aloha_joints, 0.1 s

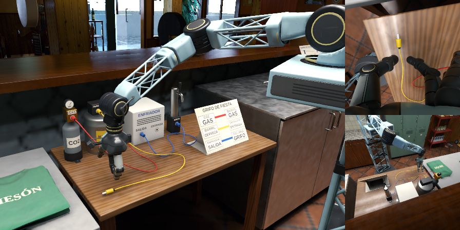R joints 11 96 62 87 83 -61 -70, 685 325 87, 3 0 -100, 86 -50 3, 20, tips 0 -23 176, 30 124 157, 0 21 178, -30 124 157. Torso joints 778. Base. Camera -38 1040 716, 51 -78 -36, -83 -55 3
[0.200, 1.671, 1.074, 1.521, 1.447, -1.065, -1.227, 0.13, 0.000, -0.023, 0.176, 0.030, 0.124, 0.157, 0.000, 0.021, 0.178, -0.030, 0.124, 0.157, 0.778, 0.000, 0.000, 0.000]

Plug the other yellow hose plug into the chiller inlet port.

[0.191, 1.710, 1.073, 1.469, 1.494, -1.053, -1.364, 0.14, 0.000, -0.023, 0.175, 0.030, 0.125, 0.157, 0.000, 0.021, 0.178, -0.030, 0.124, 0.157, 0.779, 0.000, 0.000, 0.000]
